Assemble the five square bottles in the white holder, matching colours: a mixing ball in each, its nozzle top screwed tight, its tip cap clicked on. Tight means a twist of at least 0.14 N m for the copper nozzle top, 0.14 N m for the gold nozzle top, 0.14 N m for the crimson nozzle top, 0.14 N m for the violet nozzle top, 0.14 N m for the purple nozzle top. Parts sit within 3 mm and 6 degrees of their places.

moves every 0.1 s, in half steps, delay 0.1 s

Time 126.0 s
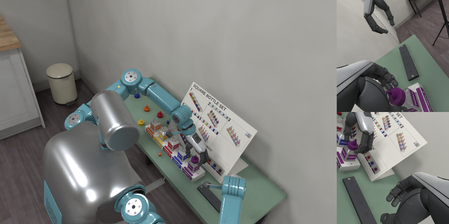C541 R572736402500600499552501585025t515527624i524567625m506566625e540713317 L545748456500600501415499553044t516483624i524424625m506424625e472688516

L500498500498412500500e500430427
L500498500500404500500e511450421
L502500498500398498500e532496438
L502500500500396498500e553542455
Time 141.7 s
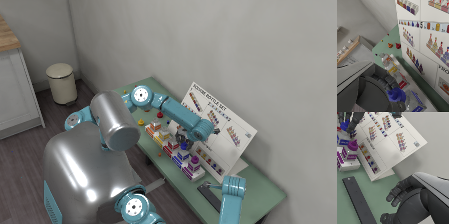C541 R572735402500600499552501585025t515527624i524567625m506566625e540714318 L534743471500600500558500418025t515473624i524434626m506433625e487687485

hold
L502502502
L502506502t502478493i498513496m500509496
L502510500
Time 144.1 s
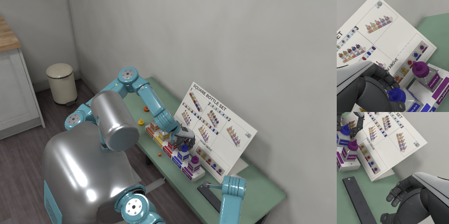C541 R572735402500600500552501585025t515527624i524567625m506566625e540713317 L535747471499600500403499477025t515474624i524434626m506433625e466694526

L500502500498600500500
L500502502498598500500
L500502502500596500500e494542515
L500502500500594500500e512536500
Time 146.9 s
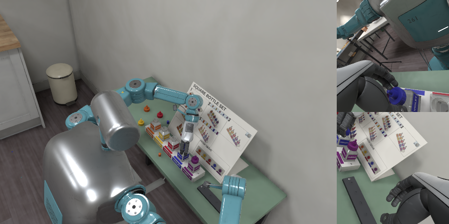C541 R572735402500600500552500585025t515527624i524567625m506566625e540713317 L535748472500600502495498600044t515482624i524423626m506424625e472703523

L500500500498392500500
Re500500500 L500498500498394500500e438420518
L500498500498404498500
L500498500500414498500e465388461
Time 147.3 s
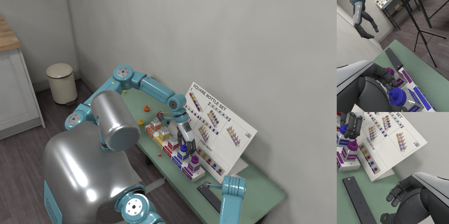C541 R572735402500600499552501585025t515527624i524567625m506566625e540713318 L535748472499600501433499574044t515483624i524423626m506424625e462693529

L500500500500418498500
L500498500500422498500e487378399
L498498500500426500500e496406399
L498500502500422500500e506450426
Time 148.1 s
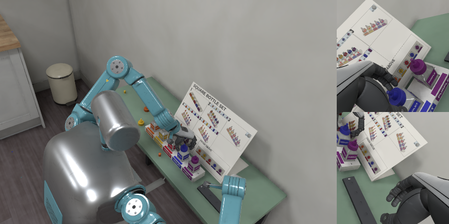C541 R572735402500600499552501585025t515527624i524567625m506566625e540714318 L535748472500600500409500459044t515483624i524423626m506424625e461664504

L500500498500390500500e570548460
L500502498500390502500e573566466
L498502498500390502500e575588475
L498502498498394502500e568598481
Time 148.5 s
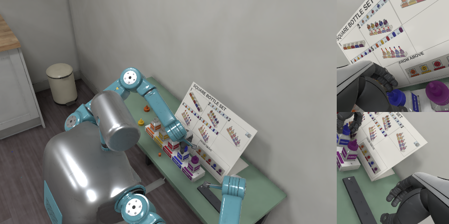C541 R572736402500600499552501585025t515527624i524567625m506566625e540714318 L535747472501600500467500406044t515483624i524423626m506424625e476675498

L498502498498414502500e552584481
L496504499500440502500
L496502499500468502500
hold
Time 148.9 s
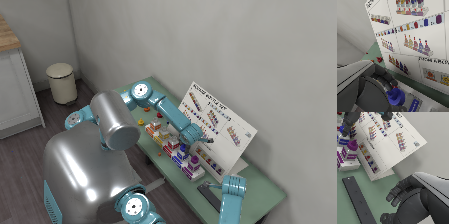C541 R572735402500600499552501585025t515527624i524567625m506566625e540713317 L535747472500600500521500402044t515483624i524423626m506424625e486690494

hold
hold
Lt500496500i500504500m500503500
L500500500500502500500t500490500i500510500m500509500
L500500500500504500500t500491500m500509500
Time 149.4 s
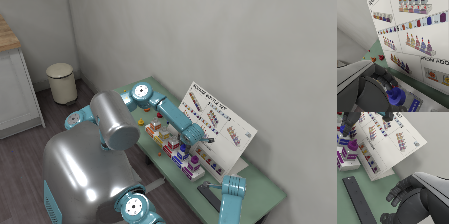C541 R572735402500600499552501585025t515527624i524567625m506566625e540713317 L534747472500600500523500403042t515482624i524424626m506424625e487691493

L500500500500506500500t501492499i500505499m500504499
L500500500500518500500t502481495i499509497m500508497
L500500500500538500500t503470489i498514495m499513494
L500500502500566500500t503470488i498515495m499515494
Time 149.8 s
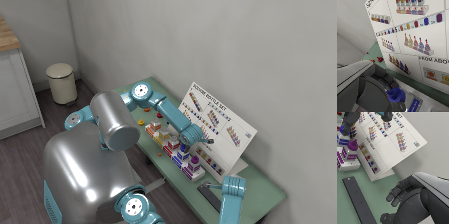C541 R572736402500600499552501585025t515527624i524567625m506566625e540713317 L535748471500600500517500401026t516473624i524432625m506431625e486690494

L502500502500590500500i498516495m500515494
L500500500498602500500t502471489
L500500500498606500500e454494575
L500500500500606500500
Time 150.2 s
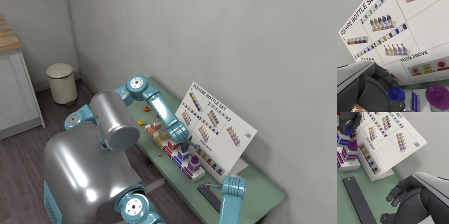C541 R572735402500600500552501585025t515527624i524567625m506566625e540713317 L535748472499600500457500410024t516472624i524433625m506432624e480688506

L502502500500604500500
L502502500498604500500t501472490i498515496m499514495e444526578
L500502500498606500500
L500502500498604500500t501473490i498514496
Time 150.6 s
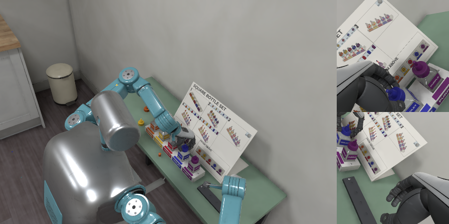C541 R572735402500600500552500585025t515527624i524567625m506566625e540714318 L535748471499600500406499466024t516472624i524433625m506432624e469691522

L502502500498600500500t501475491m500513496e465542544
L502502500498596500500i498513496
L502502500498594500500t501476491
L502502500498594500500t501476492m500512495e515570506
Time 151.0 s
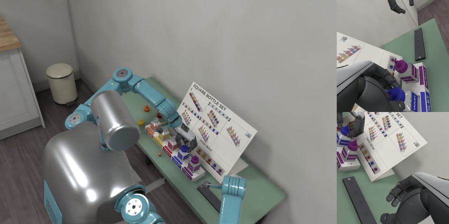C541 R572735402500600499552501585025t515527624i524567625m506566625e540714318 L535748471499600501408499538024t515472624i524433625m506432625e461699532

L502502500498598500500t501477492i498512496
L500502500498602500500
L500502498500604500500
L500502498500606502500t501476492e567514438
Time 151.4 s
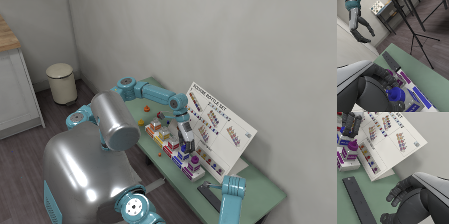C541 R572735402500600499552501585025t515527624i524567625m506566625e540714318 L535748472500600501455499590024t515472624i524433625m506432625e467712530

L499502496500608502500t502475491i498513496m500512495
L499500496500608502500e570490409
L497502496500606502500e565478402
L498502498500598502500t501474491m499513495e555464402
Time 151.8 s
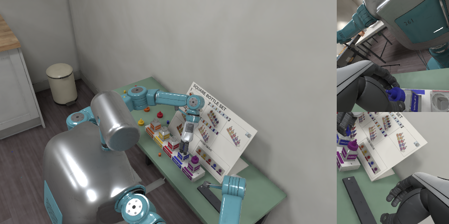C541 R572735402500600499552501585025t515527624i524567625m506566625e540713318 L535748471501600500540500591024t516472624i524433625m507432625e484712510

L498500498502584502500e538460413
L500500498502558500500
Le511484470
L498500500502508502500
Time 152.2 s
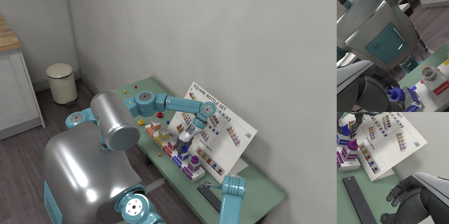C541 R572736402500600499552501585025t515527624i524567625m506566625e540713318 L535748471501600499579500561024t515472624i524433625m506432625e489707499

hold
hold
L500500500500498500500t501484495i498508498m500508497
L500500500500496500500t500497500i500501500m500501500
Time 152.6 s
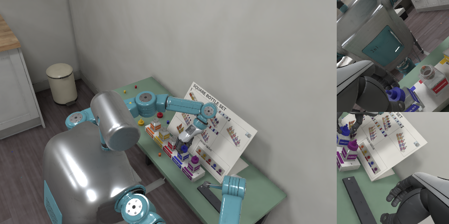C541 R572736402500600499552501585025t515527624i524567625m506566625e540713318 L534748471501600500581500558024t515472624i524433625m506432625e489706497

L500500500500490500500t500501500i500499500m500499500
L500500500500480500500t500501500i500499500m500499500
L500502500500446500500t500501500i500498500m500498500
L500502500500412500500t500502500i500497500m500498500
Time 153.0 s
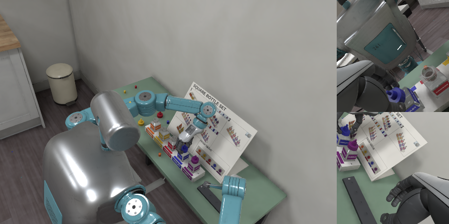C541 R572736402500600499552501585025t515527624i524567625m506566625e540713318 L535748471501600500576499564029t515475624i524432625m506431625e488706500

L498500502498394500500t501508500i500492500m500493500e434494606
L498498502498390500500t501509500m500495500
L500498500498388500500t500505500i500496500m500496500e425474583
L500498500498390500500
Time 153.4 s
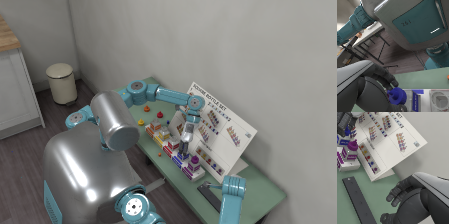C541 R572735402500600500552501585025t515527624i524567625m506566625e540713317 L535748471500600501516498599042t515482624i524425625m506425625e477705519

L500498500498392498500i499500500e429444546
L500498500498394498500
L500498500498404498500m501500500
L500500500498416498500e467390463
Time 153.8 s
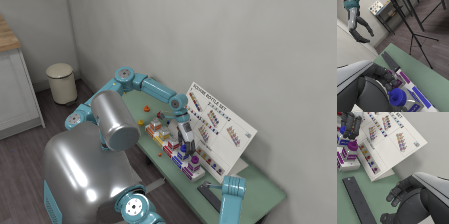C541 R572735402500600499552501585025t515527624i524567625m506566625e540713318 L535748471499600501440499580044t515483624i524424625m506424625e462693529

L500500500500422500500
L500498500500424500500
L498500500500424500500e495410408
L498500502500422500500e505448430
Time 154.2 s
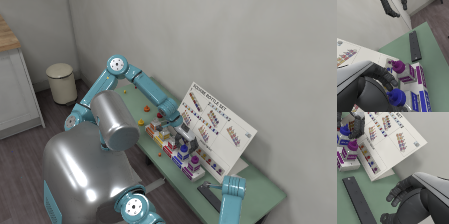C541 R572735402500600499552501585025t515527624i524567625m506566625e540713317 L535748471499600501406499533044t515483624i523424625m507424625e457670517

L500500500500412500500e522488460
L502498500500400498500e541518479
L502500500500394498500e558536480
L502498500500390500500e564534459
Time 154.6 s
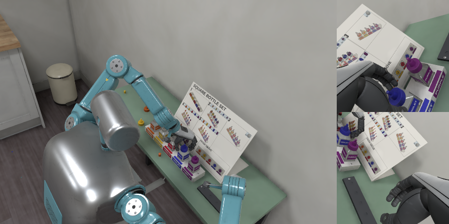C541 R572735402500600499552501585025t515527624i524567625m506566625e540713318 L534748471499600500405499470044t515483624i523424625m507424625e462665506

L500500498500388500500e567538450
L499500496500390500500e573562462
L500502498500390502500e573586476
L498502500500394502500e569600478
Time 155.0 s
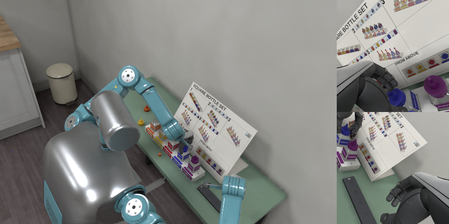C541 R572735402500600499552501585025t515527624i524567625m506566625e540713318 L535747471501600500456500410044t515483624i523424625m507424625e475675499

L498502498500412502500e551582477
L498504498498436502500
L496502499498466502500
L498502500500488502500
